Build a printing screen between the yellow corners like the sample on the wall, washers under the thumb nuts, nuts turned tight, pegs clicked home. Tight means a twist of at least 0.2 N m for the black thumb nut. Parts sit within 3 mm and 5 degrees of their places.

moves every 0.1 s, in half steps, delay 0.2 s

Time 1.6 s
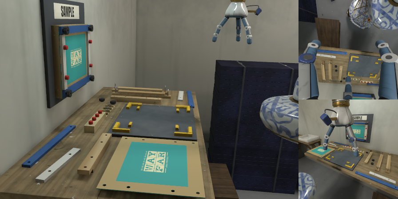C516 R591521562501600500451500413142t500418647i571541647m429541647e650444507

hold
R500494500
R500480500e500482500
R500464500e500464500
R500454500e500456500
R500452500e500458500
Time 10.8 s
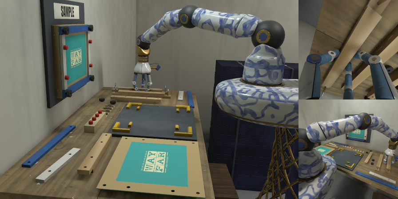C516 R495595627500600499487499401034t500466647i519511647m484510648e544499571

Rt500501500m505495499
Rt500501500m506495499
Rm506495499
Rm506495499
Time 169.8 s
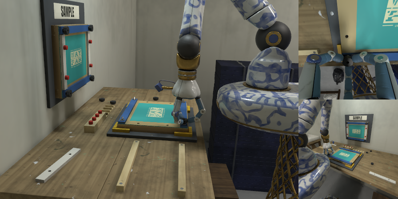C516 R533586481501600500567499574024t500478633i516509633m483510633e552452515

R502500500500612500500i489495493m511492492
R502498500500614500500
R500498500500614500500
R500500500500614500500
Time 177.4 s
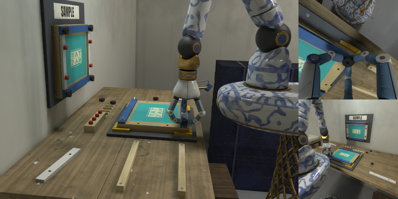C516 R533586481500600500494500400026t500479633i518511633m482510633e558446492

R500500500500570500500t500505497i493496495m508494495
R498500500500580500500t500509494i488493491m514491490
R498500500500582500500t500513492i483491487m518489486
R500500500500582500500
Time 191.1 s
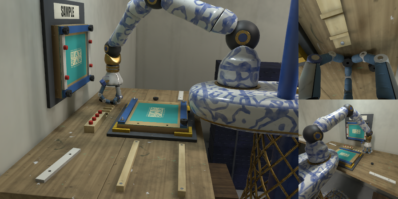C516 R463598572500600501438500578021t500480632i516509632m484509632e507482529

R500496500e496502493
R502478498500492500500
R505460497500480500500
R512454491500456500500
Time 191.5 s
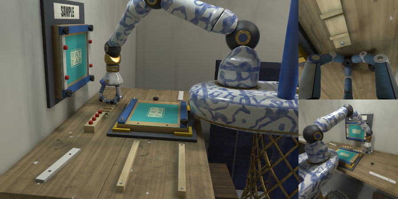C516 R463598572501600501437500578021t500481632i515509632m484509632e507482529

R518456488500434500500
R520464487500418498500
R521472485500410498500
R523480483500406500500
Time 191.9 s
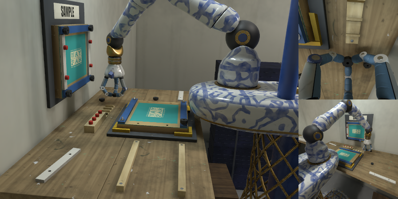C516 R465588570500600501412499548021t500481632i515509632m484509632e511473528

R523482483500406500500i493495495
R525484484500406498500
R523488484500406498500
R523490484500406500500
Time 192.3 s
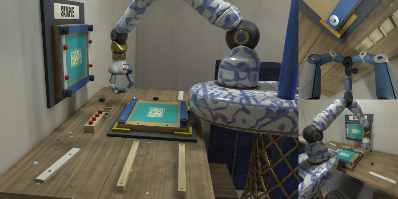C516 R470584566500600500402500479021t500481632i515509632m484509632e518465532

R525490484500406500500
R523492484500406500500
R523494484500406498500
R523496484500408498500
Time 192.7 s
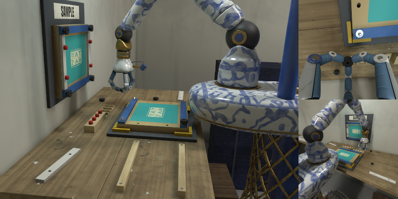C516 R475581562500600500440500420021t500481632i516508632m484509632e525460536

R525496484500408500500
R525496484500406500500i493495496m507494495
R523498484500406498500
R523500484500406500500e520492514
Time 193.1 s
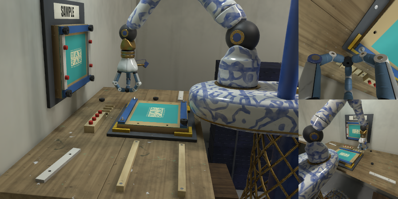C516 R481581559500600500507500400021t500481632i516508632m484509632e530457540

R523500484498406500500
R523502484498408500500
R522506487500414500500
R516508490500434500500e518504525
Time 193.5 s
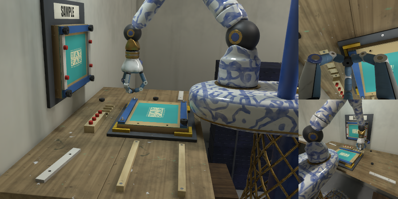C516 R486580555501600499571499430021t500481632i515508632m484509632e535455544

R512508491500454500500e517510531
R505504497500476500500e511508522
R502502500
hold
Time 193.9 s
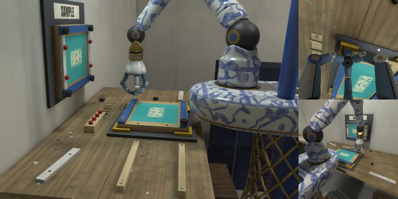C516 R489582553501600499595499468021t500481632i515508632m484509632e540456549

R500500500
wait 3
R498506500500500498500
R498514500
R498516500
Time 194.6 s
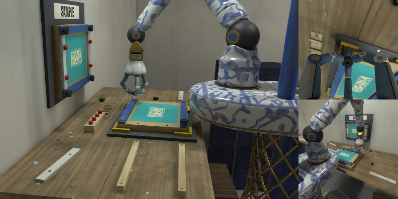C516 R489582553501600499595499468021t500481632i515508632m484509632e540456550

R500514500
hold
hold
hold
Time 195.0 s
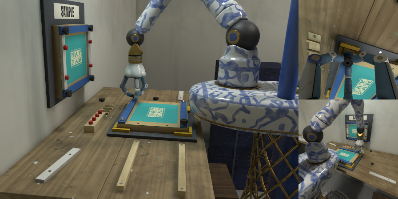C516 R489585553502600499595498469021t500481632i515508632m484509632e538458551

R500500500500526500500t500507496i492493494m509493493
R500500500500556500500m510493493
R500500498500582500500i491493494
R500500498500602500500
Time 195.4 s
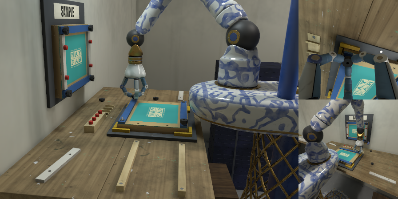C516 R489586553502600499592498461021t500481632i516508632m484509632e537458550

R500500500500610500500
R500500500500610500500
R500500500500610500500
R498500500500610500500
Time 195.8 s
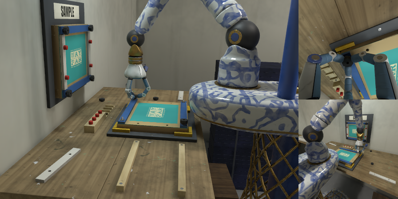C516 R488586553501600498544498410021t500481632i516507632m484509632e534456545

R498500500500610500500
R500500500500610500500
R500500500500610500500
R500500500500610500500e478500458
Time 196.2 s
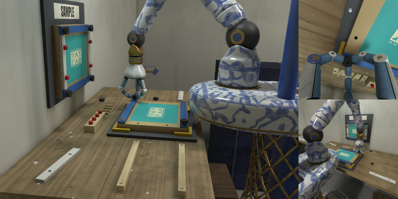C516 R488586553500600499462499407021t500481632i516507632m484509632e531455537

R498500500500610500500
R498500500500610498500
R500500502500610498500i490495493m508492493
R500500502500610500500
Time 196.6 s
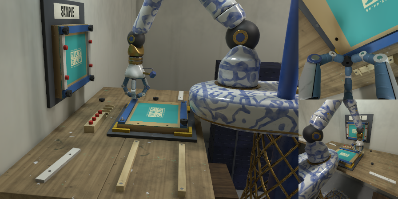C516 R488586553499600500406499466021t500480632i516507632m485509632e527455529

R500500500502610500500
R500500500502610500500
R500500500500610500500
R502500502500610502500
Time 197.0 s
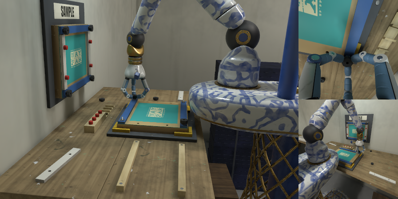C516 R488586553500600501412500548021t500480632i516508632m484508632e523456521

R502500502500610500500
R500500500500610500500
R500500500500610500500e480520457
R502500500500610500500
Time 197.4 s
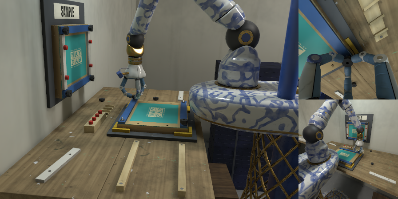C516 R488586554501600501467499594021t500480632i515508631m484508632e519458514

R502500500502610500500
R500500500502610500500
R500500500500610500500
R502500500500610502500
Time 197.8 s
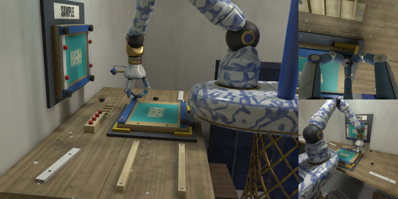C516 R488586554502600501548498588021t500480632i515508631m484508632e515463505

R502500500500610502500
R500500498500610500500
R500500498500610498500e484530467
R500500498500610500500
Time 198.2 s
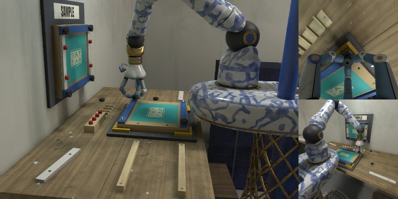C516 R489586554501600500599499513021t500480632i515508631m484508632e512467499

R500500500500610500500
R500500500500608500500
R500500500500592500500i491494494
R500500500500568500500e492522481
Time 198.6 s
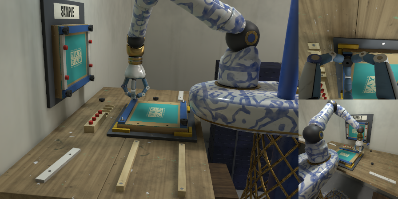C516 R489586553501600499576499435021t500480632i515508631m484508632e509473493

R500500500500538500500
hold
hold
R500500500500492500500t500506497i493495496m507494495
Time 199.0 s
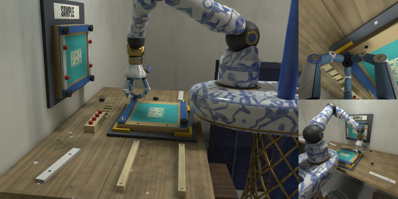C516 R488586553500600500533500406021t500480632i515508631m484508632e507477489

R500500500500482500500t500502499i498498499m503498499
R500500500500462500500t500499500i501500500m500501500
R500500500500438500500t500499500m499501500
R500500502500414500500t500498500i502501500m498501500
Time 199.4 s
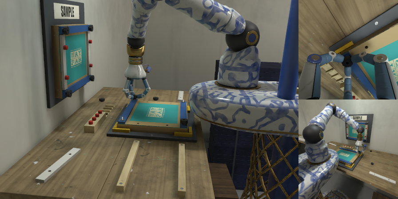C516 R489586553500600500539499408021t500480632i515508632m484508632e507476489

R500500502500396500500t500498500m498501500
R500500500500388500500
R500498500500388500500
R500498502502388500500i502501500m499501500
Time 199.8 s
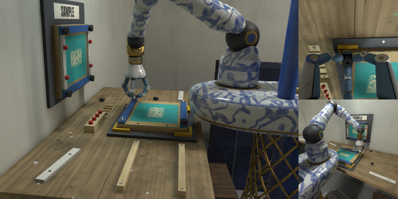C516 R489586554501600500579499438025t500478632i517509632m482509632e509472494

R500498502500388500500
R500498502500388500500t500501500e513480528
R498500502500388500500m500501500
R498500500500388500500i500501500
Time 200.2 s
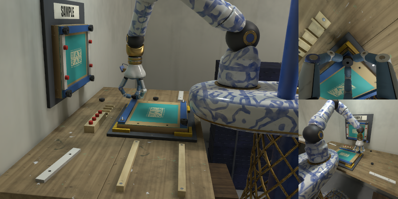C516 R489586554502600500596498529028t500477632i519510632m481510632e512466500

R498498500500388500500
R500498500500388500500t500499500
R500500500500388500500
R500500498500388500500
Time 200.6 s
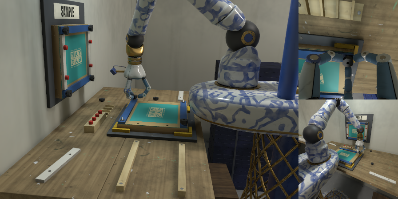C516 R488586554502600501541498591028t500478632i519511632m481511632e515462507

R500498498500388500500
R500498500498388500500
R500500500500388498500
R500500500500388498500
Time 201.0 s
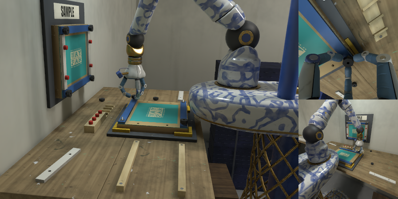C516 R488586553501600502458499591029t500477632i519511632m481511632e520458515

R500498498500388500500
R500498500500388500500
R502500500500388500500
R502500500500388500500e515498531
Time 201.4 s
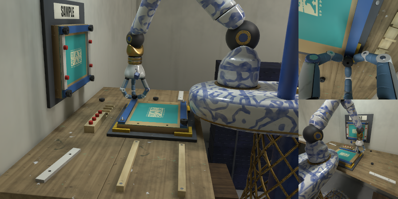C516 R488586553500600501404500528029t500477632i519511632m481511632e524455523

R502500500500388498500
R502498498500388498500
R500498500500388500500
R502500500500388500500
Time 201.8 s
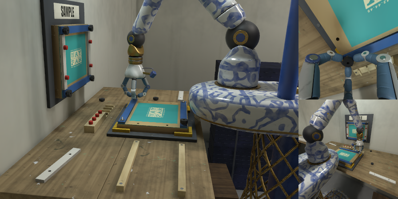C516 R488586553500600500416500446029t500477632i519511632m481511632e527455530

R502500500500390500500
R500500500500390500500
R500500502500388498500
R502500502500388498500
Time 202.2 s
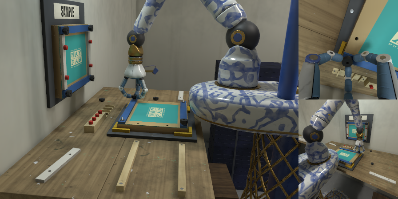C516 R488586553500600500486500401029t500477632i519511632m481511632e531455538

R502498502498388500500
R502498502498388500500
R500500502500392500500
R500500500500410500500e518514535
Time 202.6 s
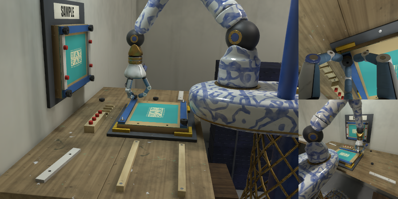C516 R489585553501600499565498424029t500477632i519511632m481511632e536457546

R500500500500432500500e522518542
R500500502500462500500
hold
hold
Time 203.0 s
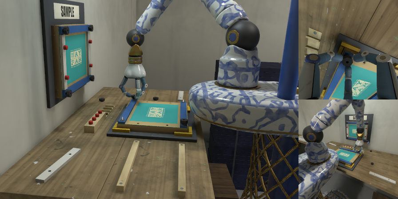C516 R489585553502600500599498483029t500477632i519511632m481511632e540460554

R500498500500504500500t500503500i498499500m502499500
R500498500500506500500t500505500i496498500m504498500
R500500500500512500500
R502500500500524500500t500499500i496498500m504498500
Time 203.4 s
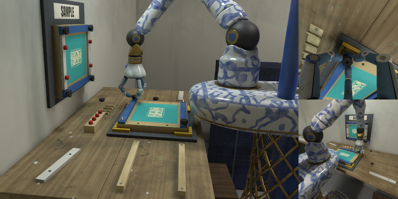C516 R488585553502600500599498488028t500477632i519511632m481511632e540460555

R502500500500548500500i499499500m499500500
R500500498500572500500t500503498i497498498m504497497
R500500498500592500500t500508496i493496495m508494494
R500500500500604500500t500510495i489494493m511492493
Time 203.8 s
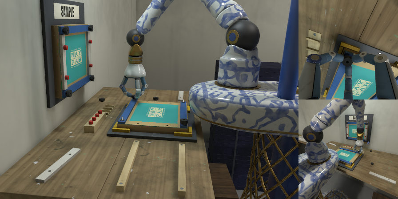C516 R489585553502600499595498468023t500478633i516509632m484510633e540459554

R500500500500608500500
R498500500500610500500
R498500500500610500500i491494493m510492493
R498500500500610500500
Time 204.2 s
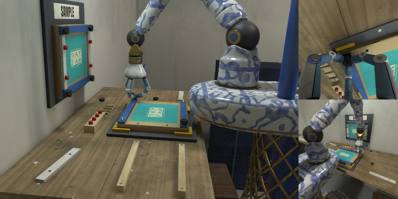C516 R489585553501600499547498412021t500480632i515509632m485510632e536457547

R498500500500610500500
R498500500500610500500
R500502500500610500500
R500502500500610498500
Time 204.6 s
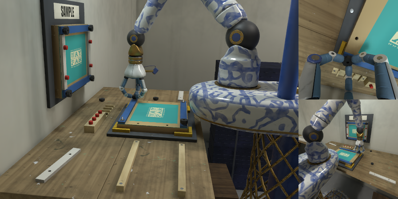C516 R488585553500600499466499406021t500480632i515509632m485510632e533455540

R500500502500610498500
R500500502500610500500
R500502502500610500500
R500502502500610500500
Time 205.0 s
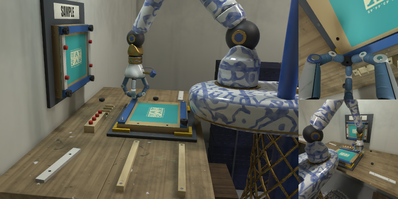C516 R488585553500600500407500463021t500480632i515509632m485510632e529455533

R500502502500610500500
R500502500500610500500
R500502500500610500500m509491493
R500502500500610500500
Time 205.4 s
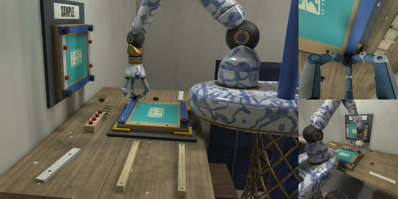C516 R488586553500600500410500544021t500480632i515508632m485510632e525455526

R500502500500608500500
R502502500500608500500
R502502500500610500500
R502502500500610500500
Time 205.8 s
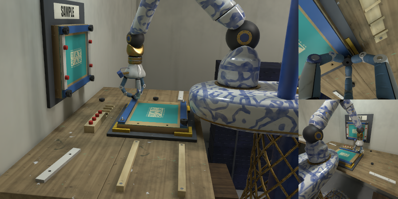C516 R488585554501600501473499596021t500480632i515508631m485510632e521457518

R502502500500610500500e478518460
R502502500500610500500
R500502498500610500500
R500502498500610500500
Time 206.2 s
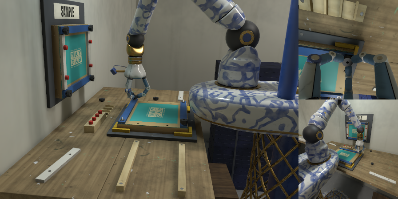C516 R488585554501600501553499585021t500480632i515508631m485510632e517460510

R502502498500610500500
R502502498500610500500i492493494m509491493
R500502498500610500500
R500502500500610498500
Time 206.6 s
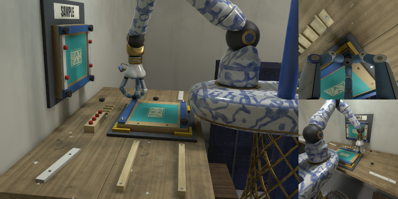C516 R489585554501600500599499517021t500480632i515508631m485510632e513464503

R500502500500610498500e484532465
R500502500500606500500
R500502498500590500500
R500502500500568500500
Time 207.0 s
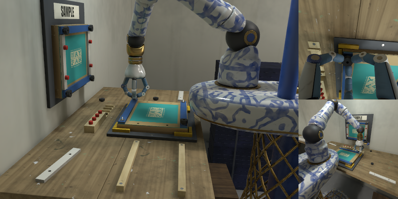C516 R489585554501600500578499438021t500480632i515508631m485510632e510469496

R500502500500538498500
hold
hold
hold
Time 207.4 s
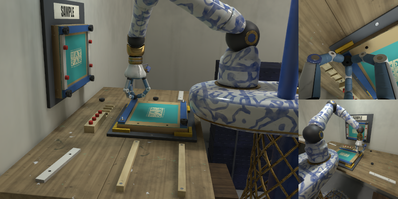C516 R488585553501600500537500407021t500480632i515508631m485510632e509473492

R500502500500492500500t500505498i496497498m504495497
R500502500500480500500t500501500i499500500m501500500
R500502502500460500500t500499500i501500500m499501500
R500502502500438500500t500498500i502500500m499501500
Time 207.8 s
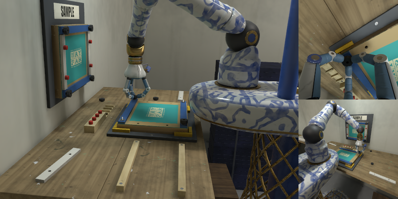C516 R488585553501600500539500408021t500480632i515508631m485510632e509473492

R500502500500412500500t500497500i503500500m498501500
R500500502500394500500i502500500
R500498502500388500500e512478526
R500498502500386500500i502501500
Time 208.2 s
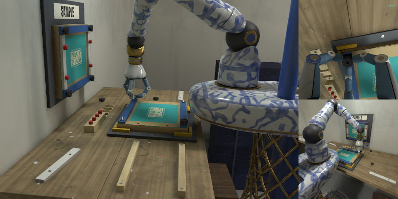C516 R489586553501600500575499434025t500478632i517510632m483511632e510470496

R500500500500386500500t500501500m499500500
R500500502500388500500
R500500502500388500500m499500500
R498498500500386500500
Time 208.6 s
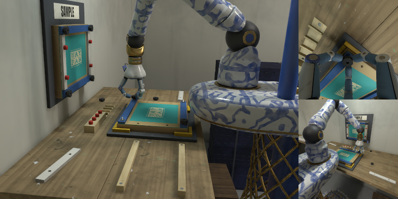C516 R489586554501600500600499503028t500477632i518510632m482511632e513465502

R498498500500386500500m499500500
R500500500500388500500
R500500500500388500500
R500498500500386500500
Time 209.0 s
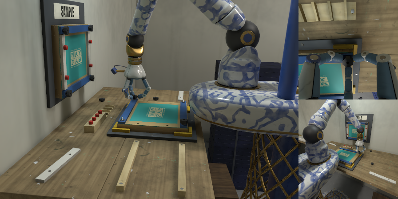C516 R488586554501600501554498584029t500478632i519511632m481511632e517460510

R500498500500386500500
R500500500500388500500
R500500498498388500500
R500500498500388498500
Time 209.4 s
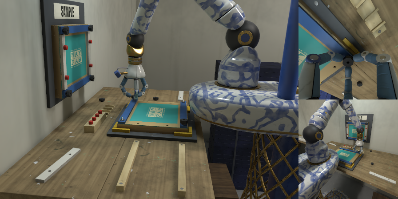C516 R488586554501600501482499598029t500478632i519511632m480511632e521457518

R500498500500388500500
R500498498500388500500
R500500500500388500500
R500500500500388498500
